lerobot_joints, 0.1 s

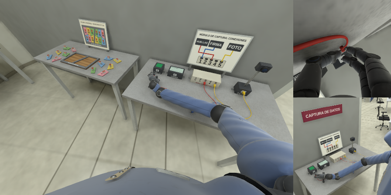R joints 49 24 -78 84 26 -57 3, 1029 -37 25, 92 -5 -38, 26 80 54, 8, tips 0 -14 175, 15 22 178, -15 11 175. Torso joints 789. Base. Camera 133 0 740, 64 3 -77, 5 -100 0
{"j1.pos": 49.4, "j2.pos": 23.9, "j3.pos": -77.8, "j4.pos": 84.2, "j5.pos": 26.3, "j6.pos": -57.1, "j7.pos": 3.4, "grip.pos": 5, "thumb_x.pos": 0.0, "thumb_y.pos": -14.1, "thumb_z.pos": 174.7, "index_x.pos": 15.2, "index_y.pos": 22.2, "index_z.pos": 178.2, "middle_x.pos": -15.2, "middle_y.pos": 11.1, "middle_z.pos": 175.4, "t1.pos": 788.9, "forward.pos": 0.0, "left.pos": 0.0, "turn_left.pos": 0.0}

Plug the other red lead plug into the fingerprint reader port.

{"j1.pos": 49.3, "j2.pos": 24.2, "j3.pos": -77.8, "j4.pos": 84.3, "j5.pos": 26.0, "j6.pos": -56.9, "j7.pos": 3.4, "grip.pos": 18, "thumb_x.pos": 0.0, "thumb_y.pos": -29.6, "thumb_z.pos": 176.8, "index_x.pos": 15.2, "index_y.pos": 22.6, "index_z.pos": 178.2, "middle_x.pos": -15.2, "middle_y.pos": 19.6, "middle_z.pos": 177.5, "t1.pos": 788.5, "forward.pos": 0.1, "left.pos": -0.1, "turn_left.pos": 0.0}
